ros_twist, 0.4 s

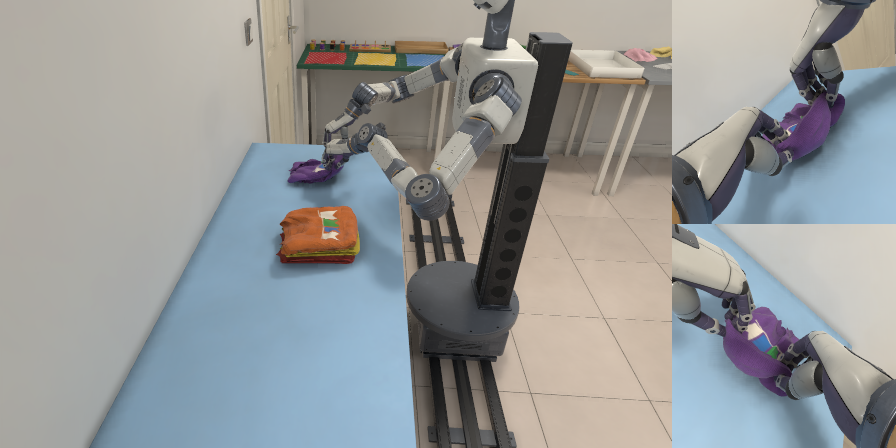R 531 -68 73, -1 13 -99, 97 23 2, 5, tips 16 39 123, 21 59 125, 4 59 125, -13 54 122, -28 56 109. L 527 46 73, 20 -24 -95, -85 44 -29, 4, tips 16 -40 123, 21 -59 125, 4 -59 125, -13 -54 122, -28 -56 109. Base. Camera 428 1546 816, 5 -83 -55, -100 -7 1

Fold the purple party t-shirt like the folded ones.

right_twist: {linear: {x: 0.022, y: -0.003, z: 0.072}, angular: {x: 0.04, y: -0.05, z: 0.09}}
right_gripper: {position: 0.000}
right_thumb: {thumb_x: 0.000, thumb_y: 0.000, thumb_z: 0.000}
right_index: {index_x: 0.000, index_y: 0.000, index_z: 0.000}
right_middle: {middle_x: 0.000, middle_y: 0.000, middle_z: 0.000}
right_ring: {ring_x: 0.000, ring_y: 0.000, ring_z: 0.000}
right_little: {little_x: 0.000, little_y: 0.000, little_z: 0.000}
left_twist: {linear: {x: 0.019, y: 0.004, z: 0.076}, angular: {x: 0.02, y: 0.15, z: 0.07}}
left_gripper: {position: 0.000}
left_thumb: {thumb_x: 0.000, thumb_y: 0.000, thumb_z: 0.000}
left_index: {index_x: 0.000, index_y: 0.000, index_z: 0.000}
left_middle: {middle_x: 0.000, middle_y: 0.003, middle_z: -0.002}
left_ring: {ring_x: 0.000, ring_y: 0.002, ring_z: 0.000}
left_little: {little_x: 0.000, little_y: 0.000, little_z: 0.000}
cmd_vel: {linear: {x: 0.000, y: 0.000}, angular: {z: 0.000}}
